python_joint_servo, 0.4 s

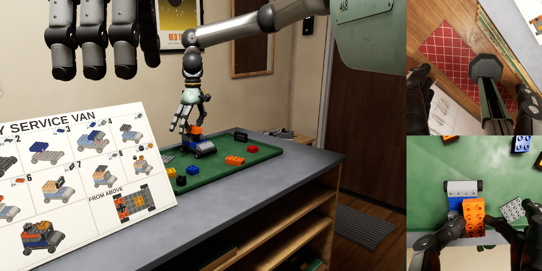R joints 70 73 -81 85 -77 -4 52, 490 -536 122, 2 3 -100, 66 75 4, 25, tips 0 -21 144, 23 79 145, 0 21 146, -23 87 141. L joints 142 44 -122 126 -75 32 -104, 438 206 395, 0 0 -100, 0 -100 0, 126, tips 0 76 145, 23 -74 147, 0 -74 147, -23 -74 147. Torso joints 881. Base. Camera 339 474 397, 11 -95 -29, -99 -10 -4
right.servo_j([1.219, 1.280, -1.414, 1.478, -1.348, -0.067, 0.901])
right.gripper.move(0.025)
right.move_thumb(0.000, -0.021, 0.144)
right.move_index(0.023, 0.079, 0.145)
right.move_middle(0.000, 0.021, 0.146)
right.move_ring(-0.023, 0.087, 0.141)
left.servo_j([2.475, 0.776, -2.123, 2.203, -1.301, 0.556, -1.811])
left.gripper.move(0.126)
left.move_thumb(0.000, 0.076, 0.145)
left.move_index(0.023, -0.074, 0.147)
left.move_middle(0.000, -0.074, 0.147)
left.move_ring(-0.023, -0.074, 0.147)
torso.move(0.881)
base.move(0.000, 0.000, 0.000)

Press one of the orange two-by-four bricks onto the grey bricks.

right.servo_j([1.251, 1.204, -1.432, 1.262, -1.346, -0.052, 0.818])
right.gripper.move(0.010)
right.move_thumb(0.000, 0.004, 0.132)
right.move_index(0.023, 0.077, 0.145)
right.move_middle(0.000, -0.018, 0.125)
left.servo_j([2.477, 0.778, -2.122, 2.206, -1.301, 0.557, -1.810])
